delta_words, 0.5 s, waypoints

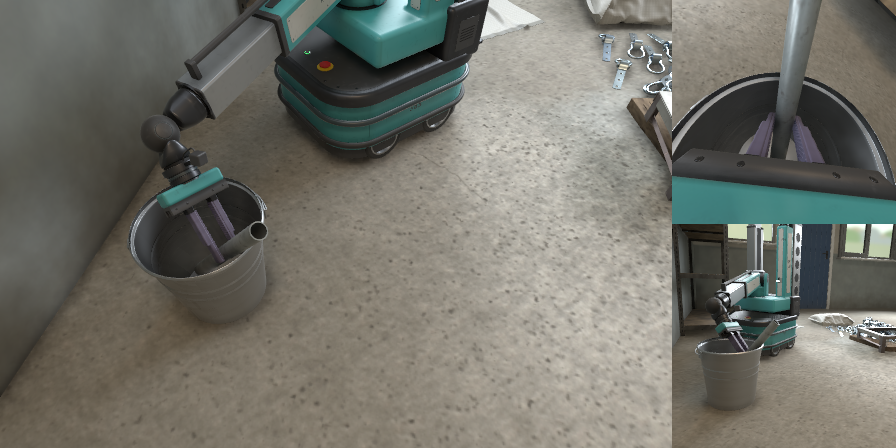R -254 718 523, 40 76 -52, -68 -13 -72, 33. Camera 927, -3 77 64, 100 3 0

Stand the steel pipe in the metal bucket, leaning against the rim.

R right 1 down 1 near 1 tipaway 0 open 23
